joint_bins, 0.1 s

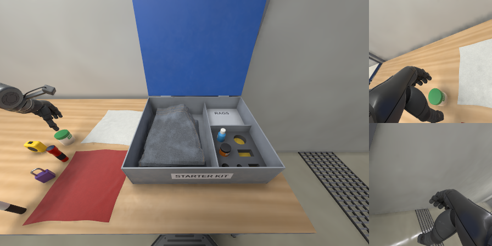R joints 80 93 -38 118 59 -94 54, 398 -527 333, 24 -20 -95, 73 -61 31, 78, tips 15 0 124, 21 93 126, 4 93 125, -13 93 122, -27 92 108. L joints 103 78 -92 84 67 -66 42, 526 568 151, 0 -1 -100, -85 -53 0, 80, tips 15 1 124, 21 -94 126, 4 -94 125, -12 -95 122, -28 -95 107. Torso joints 232. Base. Head 0 38. Camera 126 0 524, 72 0 -69, 0 -100 0

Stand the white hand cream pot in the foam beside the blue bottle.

128 128 128 128 128 128 128 208 128 128 128 128 128 128 128 128 128 128 128 128 128 128 128 123 127 127 121 128 134 127 213 128 128 128 128 128 128 128 128 128 128 128 128 128 128 128 128 128 128 128 128 128
